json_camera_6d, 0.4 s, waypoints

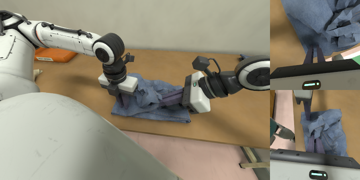R 104 51 378, -56 33 76, 42 -67 61, 7. L -49 72 418, 6 68 74, 92 24 -30, 14. Base. Head 35 48. Camera 1184, 0 -67 -74
{"right": {"position": [0.104, 0.051, 0.378], "rotation": [-0.712, -0.662, -0.234, 0.424, -0.671, 0.609], "gripper": 0.007}, "left": {"position": [-0.049, 0.072, 0.418], "rotation": [0.380, -0.696, 0.609, 0.923, 0.244, -0.297], "gripper": 0.014}, "base": [0.000, 0.000, 0.000], "head": [0.611, 0.837]}

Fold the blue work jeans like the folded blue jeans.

{"right": {"position": [0.120, 0.053, 0.377], "rotation": [-0.713, -0.662, -0.233, 0.424, -0.670, 0.609], "gripper": 0.005}, "left": {"position": [-0.050, 0.073, 0.419], "rotation": [0.379, -0.695, 0.611, 0.924, 0.243, -0.297], "gripper": 0.014}, "base": [0.000, 0.000, 0.000], "head": [0.611, 0.837]}
